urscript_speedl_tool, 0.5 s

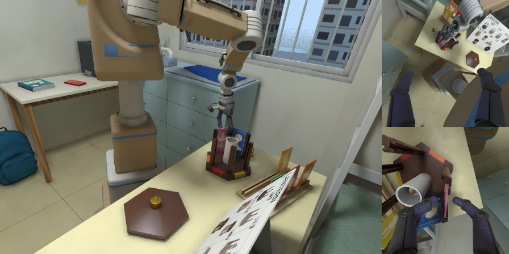R 185 454 880, 9 99 5, -41 0 91, 29, tips 0 -23 145, 0 23 147. L -18 76 1059, 30 87 -40, -24 -33 -91, 126, tips 0 75 146, 0 -74 147. Base. Camera 597, 3 45 89, 100 -7 0

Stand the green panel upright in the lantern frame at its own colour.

speedl(in_tool([-0.007, 0.000, -0.060, 0.00, 0.00, 0.00]), a=5) # right
rq_move(194) # right
set_thumb([0.000, 0.000, 0.000]) # right
set_index([0.000, 0.000, 0.000]) # right
speedl(in_tool([0.000, 0.000, 0.000, 0.00, 0.00, 0.00]), a=5) # left
rq_move(0) # left
set_thumb([0.000, 0.000, 0.000]) # left
set_index([0.000, 0.000, 0.000]) # left
set_base([0.000, 0.000, 0.000])
